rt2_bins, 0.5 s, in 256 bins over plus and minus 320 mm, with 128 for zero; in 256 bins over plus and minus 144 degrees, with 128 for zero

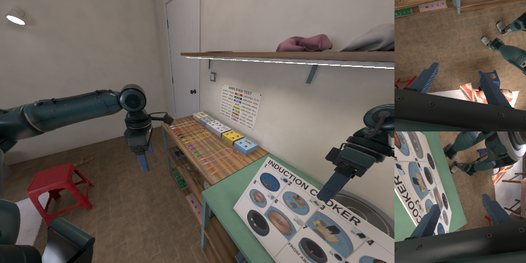R 423 -206 337, -40 31 -87, -65 57 50, 80. L 370 310 338, -1 1 -100, -87 -50 0, 80. Base. Camera 113 32 646, 80 30 -51, 35 -94 0

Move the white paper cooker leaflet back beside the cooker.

0 127 129 128 128 128 128 70 128 128 128 128 128 128 69 128 128 128
